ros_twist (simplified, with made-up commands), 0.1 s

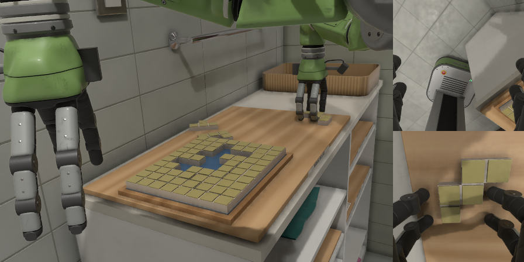R 225 -580 33, 0 0 -100, 37 93 0, 64, tips 18 -40 146, 18 40 146, -18 40 147, -18 -40 147. L 555 131 168, 0 0 -100, 30 -95 0, 126, tips 18 74 147, 18 -74 147, -18 -74 147, -18 74 147. Base. Camera 356 451 330, 18 -93 -31, -98 -16 -8

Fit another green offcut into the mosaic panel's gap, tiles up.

right_twist: {linear: {x: 0.000, y: 0.000, z: 0.000}, angular: {x: 0.00, y: 0.00, z: 0.00}}
right_gripper: {position: 0.052}
right_thumb: {thumb_x: 0.000, thumb_y: 0.060, thumb_z: 0.000}
right_index: {index_x: 0.000, index_y: -0.050, index_z: 0.000}
right_middle: {middle_x: 0.000, middle_y: -0.050, middle_z: 0.000}
right_ring: {ring_x: 0.000, ring_y: 0.050, ring_z: 0.000}
left_twist: {linear: {x: 0.000, y: 0.000, z: 0.000}, angular: {x: 0.00, y: 0.00, z: 0.00}}
left_gripper: {position: 0.126}
left_thumb: {thumb_x: 0.000, thumb_y: 0.000, thumb_z: 0.000}
left_index: {index_x: 0.000, index_y: 0.000, index_z: 0.000}
left_middle: {middle_x: 0.000, middle_y: 0.000, middle_z: 0.000}
left_ring: {ring_x: 0.000, ring_y: 0.000, ring_z: 0.000}
cmd_vel: {linear: {x: 0.000, y: 0.000}, angular: {z: 0.00}}
